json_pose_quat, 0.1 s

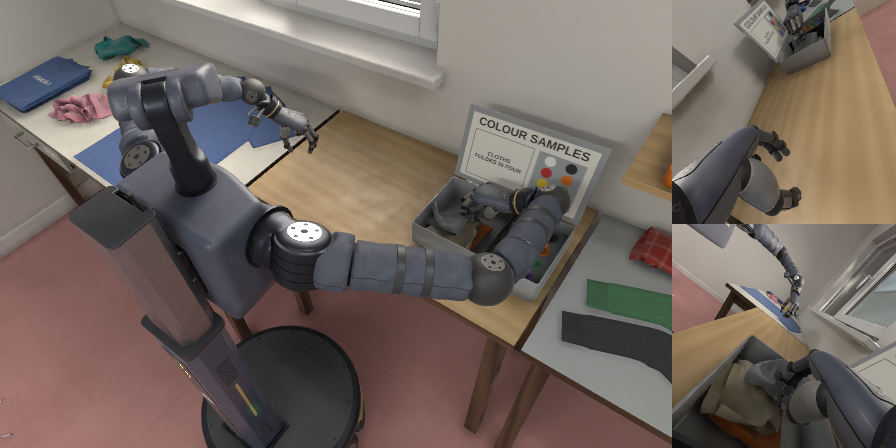R 534 -347 82, 2 38 -92, 4 92 38, 0, tips 17 44 122, 24 58 125, 6 57 124, -10 43 56, -22 42 51. L 501 201 102, 0 -1 -100, -54 84 0, 46, tips 15 -16 124, 24 -77 125, 6 -77 125, -10 -41 65, -21 -39 59. Base. Camera -259 -649 1006, 47 47 -75, 61 -79 -11
{"right": {"position": [0.534, -0.347, 0.082], "rotation": [0.003, 0.022, 0.981, 0.195], "gripper": 0.000, "thumb": [0.017, 0.044, 0.122], "index": [0.024, 0.058, 0.125], "middle": [0.006, 0.057, 0.124], "ring": [-0.010, 0.043, 0.056], "little": [-0.022, 0.042, 0.051]}, "left": {"position": [0.501, 0.201, 0.102], "rotation": [0.002, 0.284, -0.959, 0.003], "gripper": 0.046, "thumb": [0.015, -0.016, 0.124], "index": [0.024, -0.077, 0.125], "middle": [0.006, -0.077, 0.125], "ring": [-0.010, -0.041, 0.065], "little": [-0.021, -0.039, 0.059]}, "base": [0.000, 0.000, 0.000]}

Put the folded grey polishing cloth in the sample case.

{"right": {"position": [0.534, -0.356, 0.077], "rotation": [0.003, 0.022, 0.982, 0.189], "thumb": [0.017, 0.057, 0.116], "index": [0.022, 0.049, 0.122], "middle": [0.005, 0.049, 0.120], "ring": [-0.011, 0.043, 0.056], "little": [-0.021, 0.042, 0.051]}}
